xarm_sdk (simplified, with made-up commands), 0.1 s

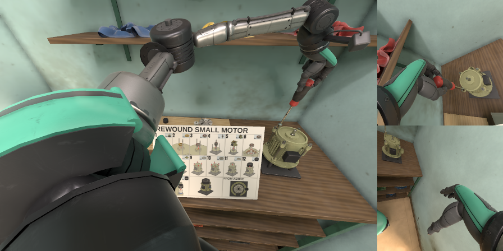R 258 -375 482, 0 0 -100, 99 14 0, 96, tips 15 -12 123, 21 106 124, 4 106 125, -13 107 122, -28 104 102. L 620 223 396, 10 13 -99, -94 32 -5, 14, tips 16 -26 124, 16 -66 125, 7 -45 63, -10 -43 56, -22 -42 51. Base. Head 57 39. Camera 49 72 586, 42 65 -63, 84 -55 0
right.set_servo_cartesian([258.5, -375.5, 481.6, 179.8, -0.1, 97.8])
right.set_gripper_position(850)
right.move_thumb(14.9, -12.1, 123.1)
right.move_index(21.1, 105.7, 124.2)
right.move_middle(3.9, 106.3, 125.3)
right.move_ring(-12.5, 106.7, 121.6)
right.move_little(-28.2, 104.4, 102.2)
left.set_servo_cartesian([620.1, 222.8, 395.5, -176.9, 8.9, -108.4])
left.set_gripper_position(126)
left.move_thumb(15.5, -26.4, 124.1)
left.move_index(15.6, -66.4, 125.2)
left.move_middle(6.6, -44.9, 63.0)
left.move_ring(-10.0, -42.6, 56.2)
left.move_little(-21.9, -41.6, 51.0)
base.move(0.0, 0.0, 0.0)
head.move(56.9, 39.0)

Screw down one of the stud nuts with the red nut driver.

right.set_servo_cartesian([259.1, -376.1, 481.0, 179.8, -0.1, 97.8])
left.set_servo_cartesian([621.0, 222.7, 394.6, -172.7, 6.3, -80.0])
left.set_gripper_position(0)
left.move_thumb(19.5, -63.4, 108.1)
left.move_index(21.8, -29.5, 107.2)
left.move_middle(6.5, -45.2, 63.4)
left.move_ring(-10.1, -42.7, 56.0)
left.move_little(-21.5, -41.7, 50.9)
head.move(56.8, 39.0)
